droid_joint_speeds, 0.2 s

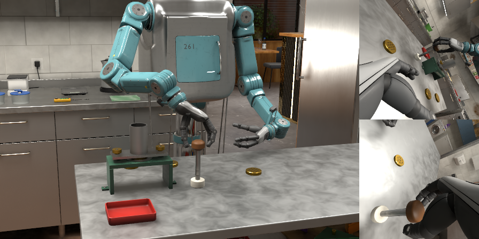R joints 37 29 -33 77 62 -61 -65, 550 -204 147, 33 -9 -94, 26 96 0, 55, tips 15 13 125, 21 85 125, 4 82 125. L joints 3 8 -4 63 101 -77 -6, 326 70 97, -37 -92 13, -87 39 31, 96, tips 15 12 123, 21 -106 124, 4 -106 125. Torso joints 514. Base. Camera 1802 -787 556, -90 37 -23, 38 92 1

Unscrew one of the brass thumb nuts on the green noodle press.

[-0.01, 0.03, 0.01, 0.09, -0.01, -0.03, 0.06, 0.42, 0.000, 0.007, 0.000, 0.000, -0.022, 0.000, 0.001, -0.012, 0.000, 0.00, 0.00, 0.00, 0.00, 0.00, 0.00, 0.00, 0.00, 0.000, 0.000, 0.000, 0.000, 0.000, 0.000, 0.000, 0.000, 0.000, 0.000, 0.000, 0.000, 0.00]
